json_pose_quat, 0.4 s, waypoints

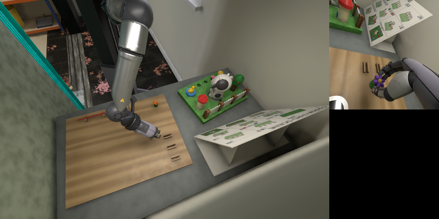R 288 -555 96, 4 16 -99, 97 -22 0, 24, tips 13 20 104, 20 57 105, 5 57 105, -8 36 47. Base. Camera 387 -808 702, -9 53 -84, 98 19 1
{"arm": {"position": [0.288, -0.555, 0.096], "rotation": [0.052, -0.780, -0.621, -0.066], "gripper": 0.024, "thumb": [0.013, 0.020, 0.104], "index": [0.020, 0.057, 0.105], "middle": [0.005, 0.057, 0.105], "ring": [-0.008, 0.036, 0.047]}, "base": [0.000, 0.000, 0.000]}

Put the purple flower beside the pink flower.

{"arm": {"position": [0.299, -0.401, 0.105], "rotation": [0.054, -0.779, -0.621, -0.066], "gripper": 0.010, "thumb": [0.014, 0.031, 0.102], "index": [0.020, 0.052, 0.104], "middle": [0.005, 0.052, 0.103]}}
